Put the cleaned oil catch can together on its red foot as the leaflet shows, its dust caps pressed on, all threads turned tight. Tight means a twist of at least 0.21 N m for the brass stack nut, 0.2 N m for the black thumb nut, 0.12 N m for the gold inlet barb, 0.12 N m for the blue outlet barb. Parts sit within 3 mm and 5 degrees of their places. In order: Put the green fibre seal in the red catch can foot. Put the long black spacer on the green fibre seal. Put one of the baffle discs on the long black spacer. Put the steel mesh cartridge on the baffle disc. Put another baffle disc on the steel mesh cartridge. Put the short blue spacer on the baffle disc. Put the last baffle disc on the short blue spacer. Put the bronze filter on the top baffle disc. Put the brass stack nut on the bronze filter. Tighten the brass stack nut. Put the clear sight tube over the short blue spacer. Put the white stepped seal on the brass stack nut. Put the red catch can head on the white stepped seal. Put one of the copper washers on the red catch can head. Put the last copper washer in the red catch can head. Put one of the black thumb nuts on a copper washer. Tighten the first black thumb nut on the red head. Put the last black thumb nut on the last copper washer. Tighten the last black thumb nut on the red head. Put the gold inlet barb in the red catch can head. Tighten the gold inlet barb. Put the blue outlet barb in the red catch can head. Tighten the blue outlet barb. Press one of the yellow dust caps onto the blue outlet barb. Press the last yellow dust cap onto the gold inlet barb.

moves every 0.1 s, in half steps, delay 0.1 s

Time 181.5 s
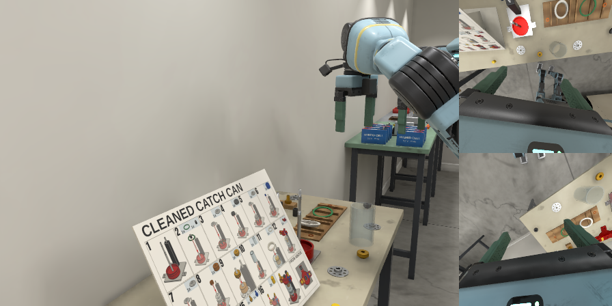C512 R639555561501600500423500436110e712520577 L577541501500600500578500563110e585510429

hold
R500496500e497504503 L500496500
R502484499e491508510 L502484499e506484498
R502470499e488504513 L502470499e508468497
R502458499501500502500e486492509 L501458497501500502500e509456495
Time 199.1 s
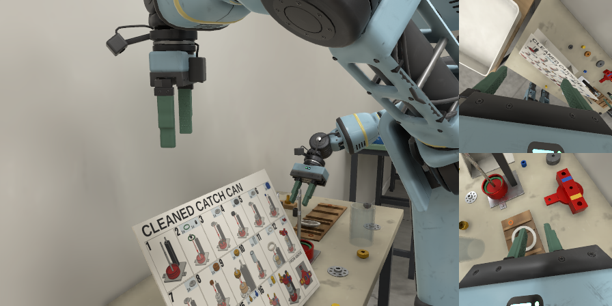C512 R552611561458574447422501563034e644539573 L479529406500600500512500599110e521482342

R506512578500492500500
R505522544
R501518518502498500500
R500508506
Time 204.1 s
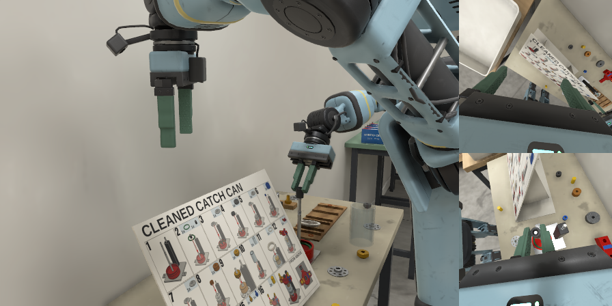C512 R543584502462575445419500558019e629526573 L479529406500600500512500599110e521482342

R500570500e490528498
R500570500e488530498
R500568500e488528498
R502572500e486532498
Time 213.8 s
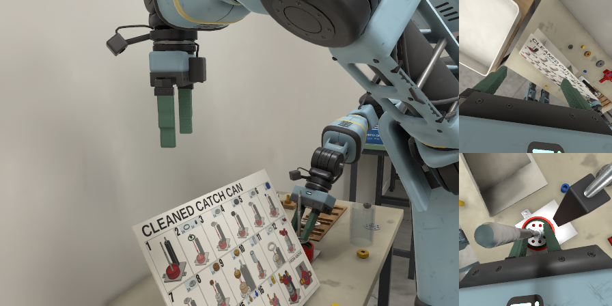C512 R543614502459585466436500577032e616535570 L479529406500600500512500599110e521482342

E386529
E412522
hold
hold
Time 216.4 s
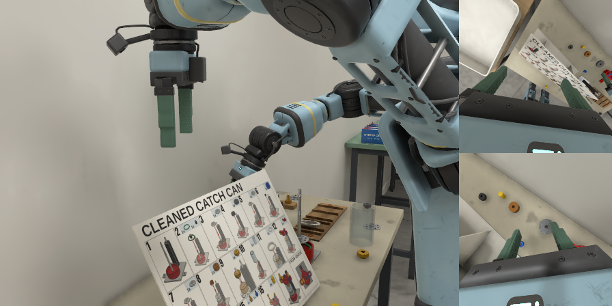C512 R495603520450585485471501596061e589529556 L479529406500600500512500599110e521482342

R487566515501512501500
R498538504501504501500
hold
hold
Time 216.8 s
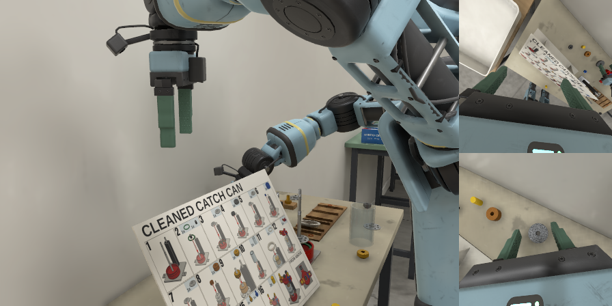C512 R490617524448585491483500599061e585537552 L479529406500600500512500599110e521482342

R500502500
R500504500
R500516500
R500530500
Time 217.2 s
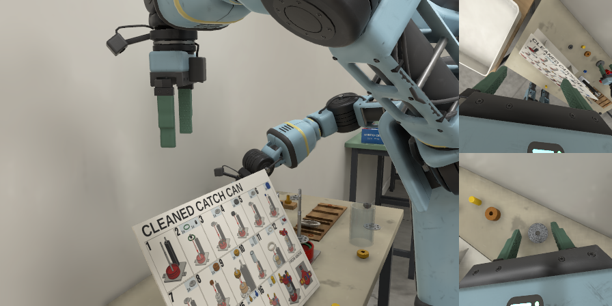C512 R490617524448585491483500599061e585538552 L479529406500600500512500599110e521482342

R499538501
R499536501
R500530500
R500524500
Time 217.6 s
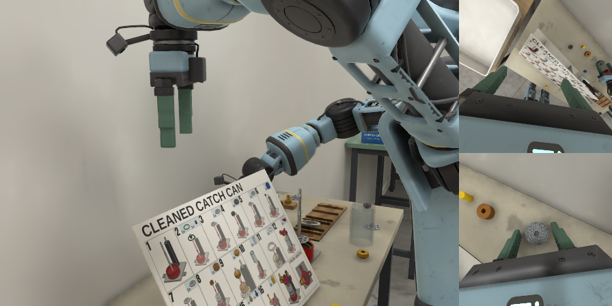C512 R490623524448585491483500599061e584542551 L479529406500600500512500599110e521482342

R500514500
R500506500
hold
R500500500500500500484
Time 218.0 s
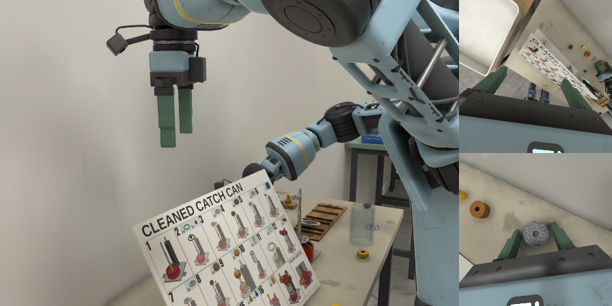C512 R490628524448585491483500599061e584544550 L479529406500600500512500599110e521482342

hold
R500500500
hold
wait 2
R513476493
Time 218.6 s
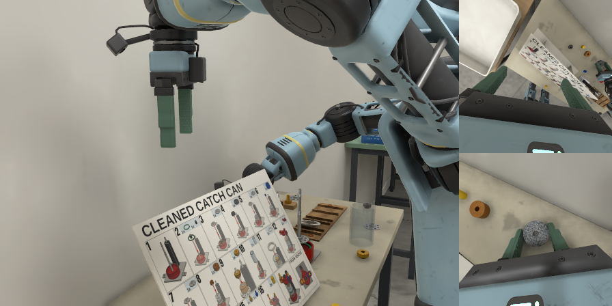C512 R490628524448585491483500599048e584544550 L479529406500600500512500599110e521482342

R526450487e516458523
R539420480e526438533
R550404472e534434536
R556396469499498499500e542434535
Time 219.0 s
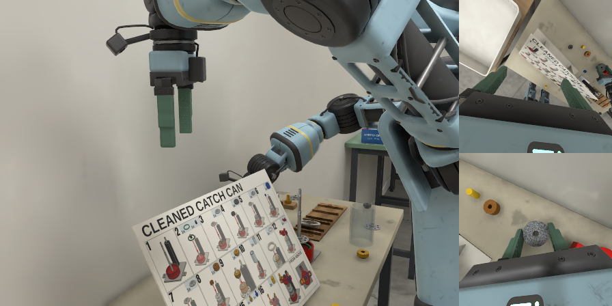C512 R494620522448585492483500599048e587536554 L479529406500600500512500599110e521482342

R557390468499494499500e546432531
R562392469499488499500e549434528
R566398471500480500500e556438527
R574398471500474500500
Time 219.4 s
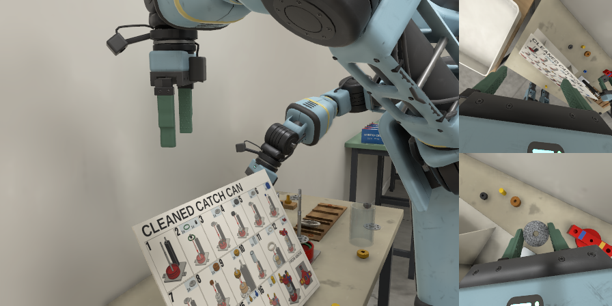C512 R507595515448585489479500598048e597522561 L479529406500600500512500599110e521482342

R580402468499468499500
R593428464500462497500
R601450462499458499500
R599480464499460499500e567496522
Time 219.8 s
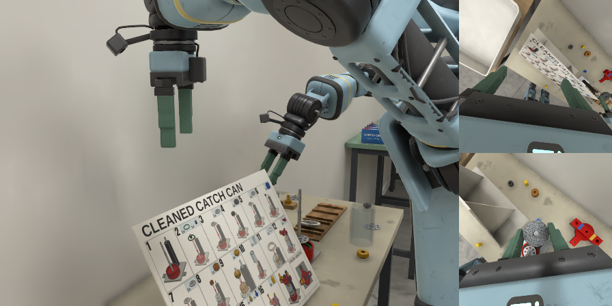C512 R525576508452585478458500591048e611513567 L479529406500600500512500599110e521482342

R584504470500464500500e553504516
R554524479500476500500
R524532491
R507532499
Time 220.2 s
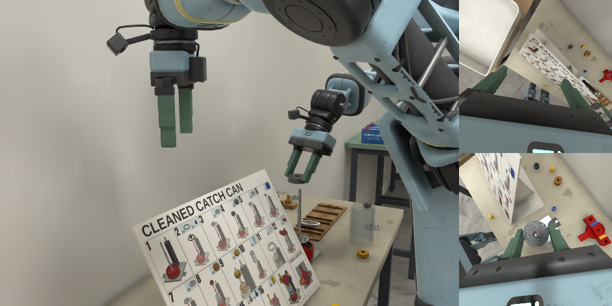C512 R542575502459585467437500578048e622514570 L479529406500600500512500599110e521482342

R500524500
R500512500
R500504500
R500500500500498500500
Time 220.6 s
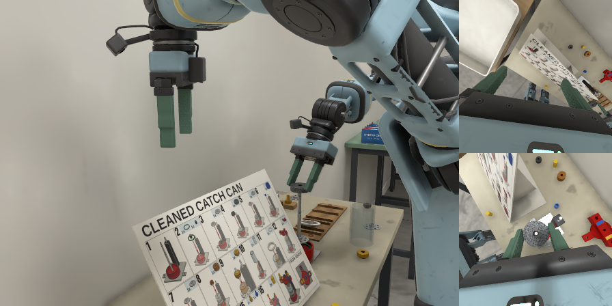C512 R543581502459585467437500578048e622516570 L479529406500600500512500599110e521482342

hold
hold
R500520500
R500542500
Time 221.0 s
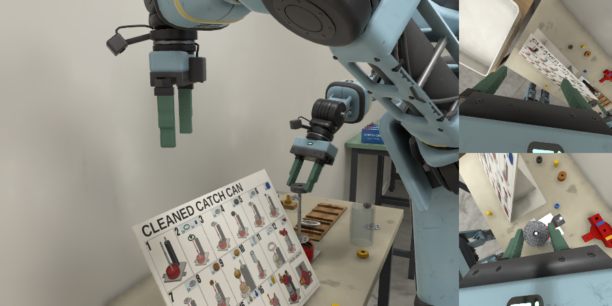C512 R543581502460585466436500577048e622516570 L479529406500600500512500599110e521482342

R500558500
R500562500e487526501
R500566500e483528500
R500568500e484534498
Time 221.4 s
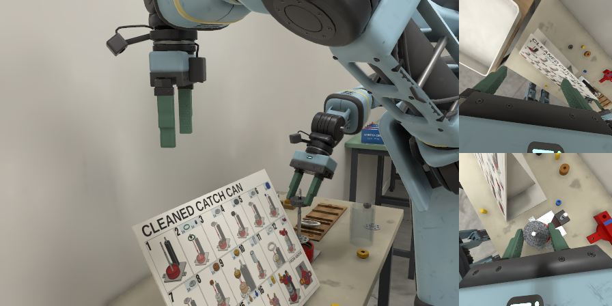C512 R543590502460585466436501577048e620522571 L479529406500600500512500599110e521482342

R500568500e486536497
R500562500
R500558500
R500546500
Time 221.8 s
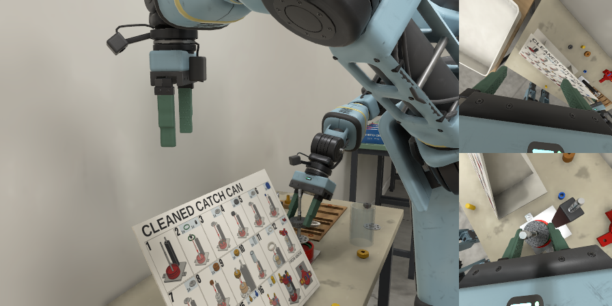C512 R543606502460585466436500577048e617529570 L479529406500600500512500599110e521482342

R500524500
R500508500
hold
hold
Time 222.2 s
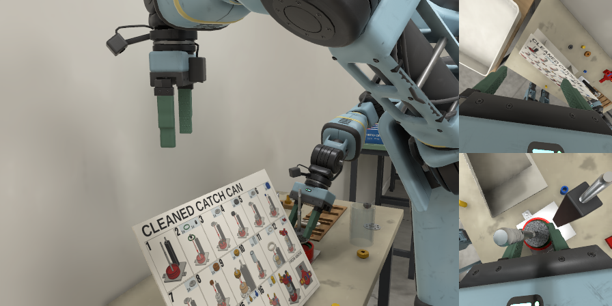C512 R543612502460585466436500577048e616533570 L479529406500600500512500599110e521482342

R500500500500500500514
hold
hold
hold
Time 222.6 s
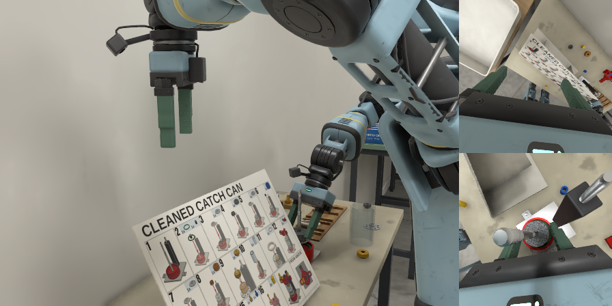C512 R543612502460585466436500577058e616533570 L479529406500600500512500599110e521482342

hold
hold
R518488516
R540476534500502500497
R561468558e594470521
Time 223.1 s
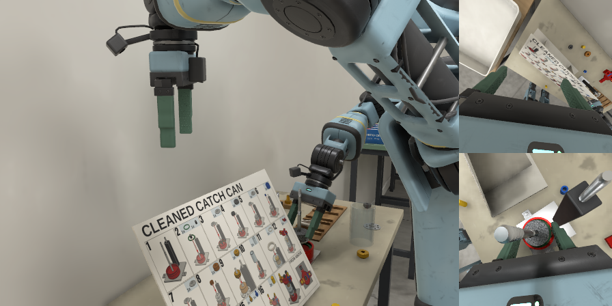C512 R544611503460585466436500577062e618533570 L479529406500600500512500599110e521482342

R572470578499504499493e618470517
R567486597499508499500e629488508
R561504608500512500494e629512496
R564516608500514500500
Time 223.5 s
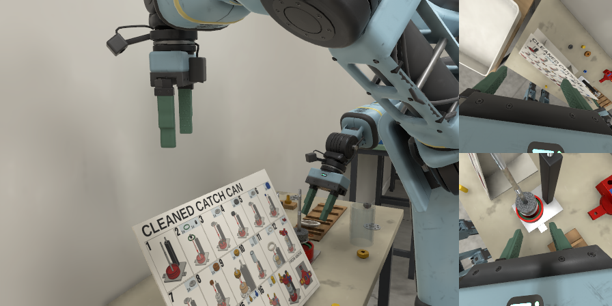C512 R557606519458585467439501579055e641528574 L479529406500600500512500599110e521482342

R574520601501514499494
R587516586501514499500
R601516569500514500495
R612516551500514500500
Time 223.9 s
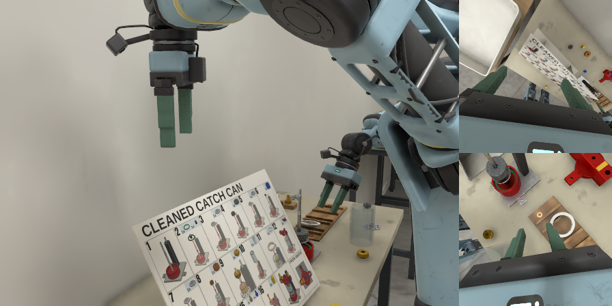C512 R570609538456585471447500585043e668532569 L479529406500600500512500599110e521482342

R618514540501512499496
R618512531501510499500e612508418
R610514525500510500500e598508415
R580522518500508500500
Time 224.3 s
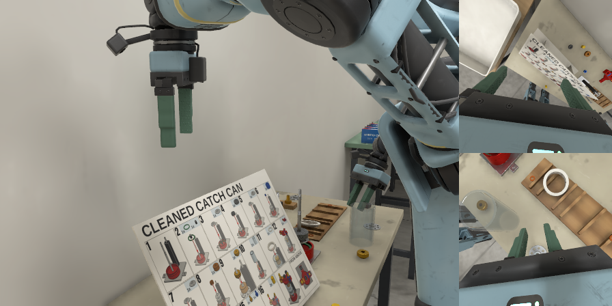C512 R598612550453585476456500590034e694534554 L479529406500600500512500599110e521482342

R548528510
R520518506500502500500
hold
hold
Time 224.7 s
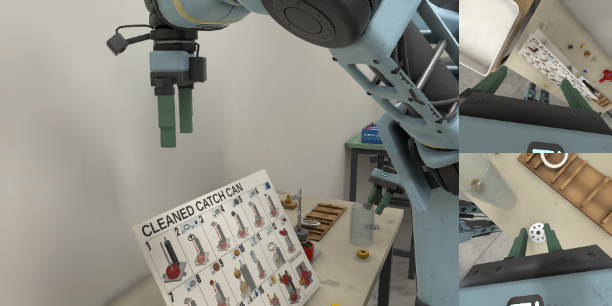C512 R610616552452585478459500591034e703534545 L479529406500600500512500599110e521482342

hold
R500516500
R497530500
R497538500500498497500e474488530
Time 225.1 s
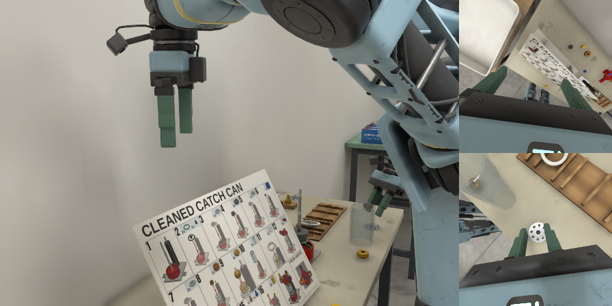C512 R610619552452585478460501591034e702534546 L479529406500600500512500599110e521482342

R497536500e467484534
R499532501e474486528
R500526500e481494518
R500512500e491496508
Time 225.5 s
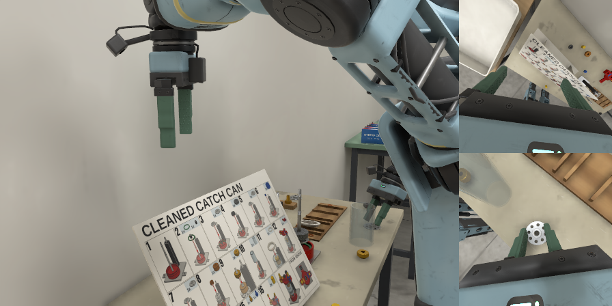C512 R609626552453585478459501591034e696532552 L479529406500600500512500599110e521482342

hold
hold
R500500500500500500480
hold
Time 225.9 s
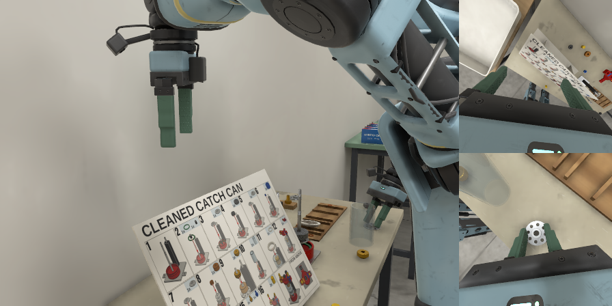C512 R609627552453585478459501591034e695532553 L479529406500600500512500599110e521482342

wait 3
R500500500500500500495
hold
hold
R500476500
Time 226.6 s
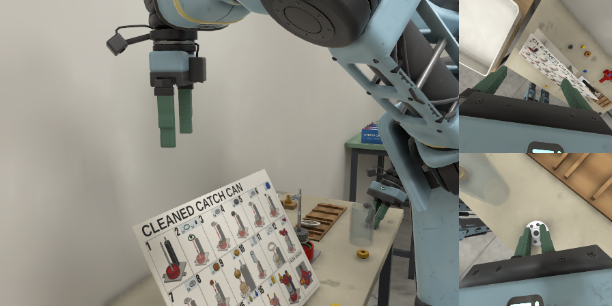C512 R609627552453585478459501591018e695532553 L479529406500600500512500599110e521482342

R500446500
R500416500
R496396496e542492457
R482390484500496500500e529498470
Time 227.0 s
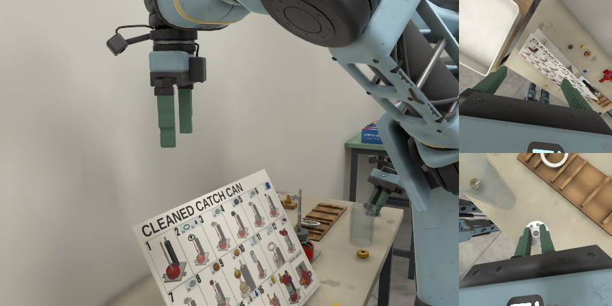C512 R609613552453585478459501591018e700530548 L479529406500600500512500599110e521482342

R461398471500490500500e501500499
R438420455499486501500e474500530
R419442441499482501500e443504557
R410456434500480500500e417506573
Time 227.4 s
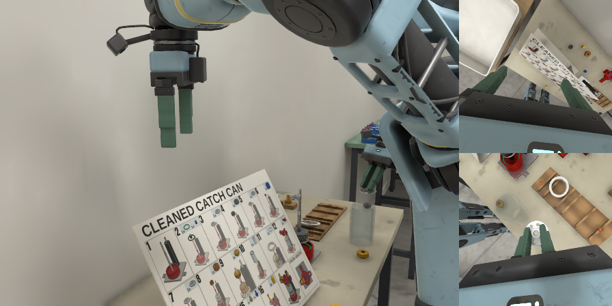C512 R599594545454585474452501588018e701530547 L479529406500600500512500599110e521482342

R410464431500478500500
R408464430500480500500
R407466431500480500500
R407466431499480501500
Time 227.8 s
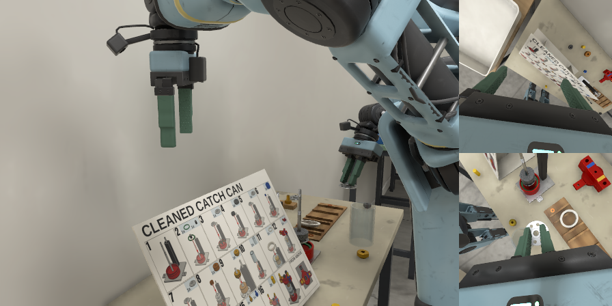C512 R580586530459586468439501579018e681530563 L479529406500600500512500599110e521482342

R410466431499480501500
R410466431500478500500e362482532
R408464433500478500500e357476517
R411466435501480501500e367478505
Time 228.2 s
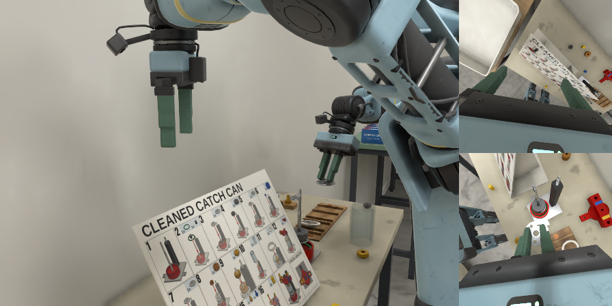C512 R560579515465586462427501569018e652528573 L479529406500600500512500599110e521482342

R420472438499482501500e381484494
R436484450499486501500
R456498465499490501500
R478516482
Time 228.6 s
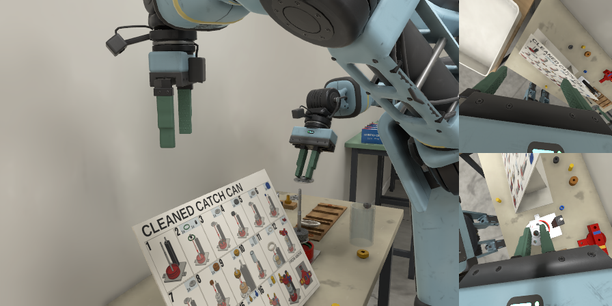C512 R545574503470586458420501559018e626525572 L479529406500600500512500599110e521482342

R493528496
R500528503501500501500
R501522501
R500512500
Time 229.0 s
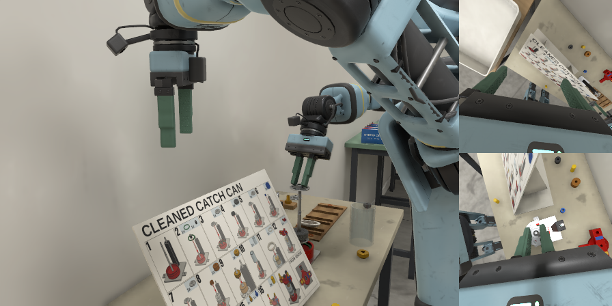C512 R543579502470585457419500558018e622527572 L479529406500600500512500599110e521482342

R500506500
hold
hold
R501524499
R501550499
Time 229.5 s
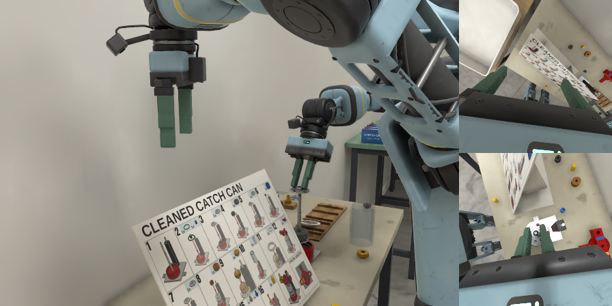C512 R543580502470585458419500558018e622527572 L479529406500600500512500599110e521482342

R500566500
R499570501
R500576500e493528496
R501574499e493526496
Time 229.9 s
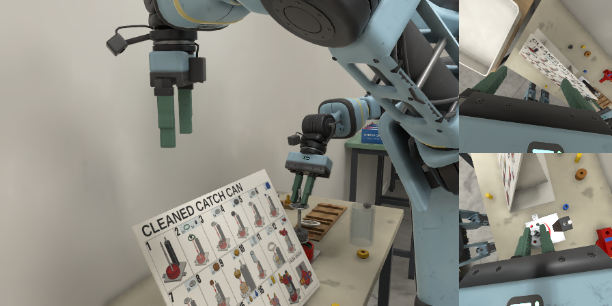C512 R543593502470585458419500558018e621534571 L479529406500600500512500599110e521482342

R501566499500500500500
R503554500
R500530500
hold
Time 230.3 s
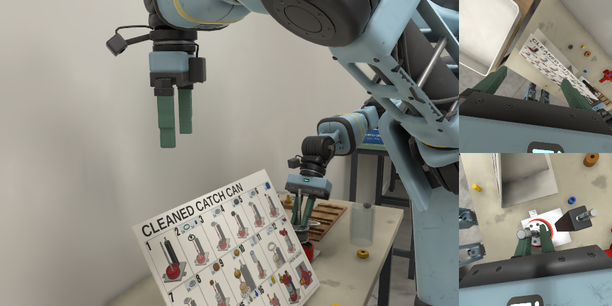C512 R543606502470585457419501558018e620539570 L479529406500600500512500599110e521482342

hold
hold
hold
R500500500499500499514
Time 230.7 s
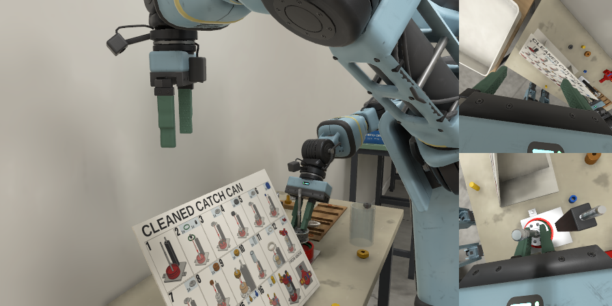C512 R543608502470585458419500558018e619540570 L479529406500600500512500599110e521482342

hold
R500500500
hold
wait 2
R500472500
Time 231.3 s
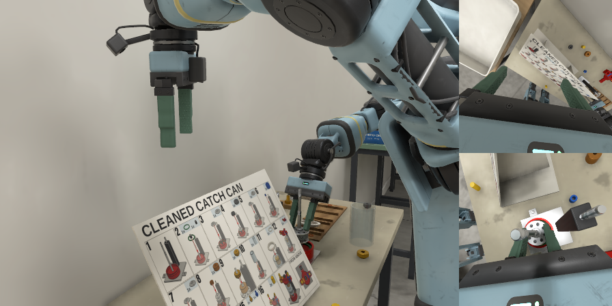C512 R543608502470585457419501558032e619540570 L479529406500600500512500599110e521482342

R500440500
R500408500
R499388499500498500500e507446504
R490376498500494500500e497440503
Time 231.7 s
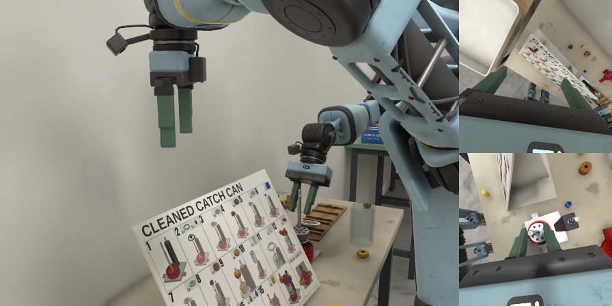C512 R543594502470585457419501558032e621535571 L479529406500600500512500599110e521482342

R477390499500484500500
R445452500500462500500
R414512502500444500500
R405556502499438499500
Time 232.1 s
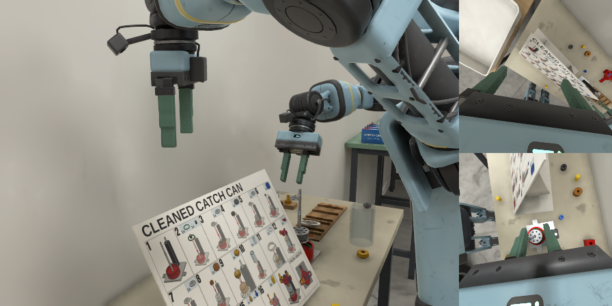C512 R535577502479585452409501541032e616526570 L479529406500600500512500599110e521482342

R411570502499440501500
R424576504499448501500
R432578504501454501500
R443586504501462501500
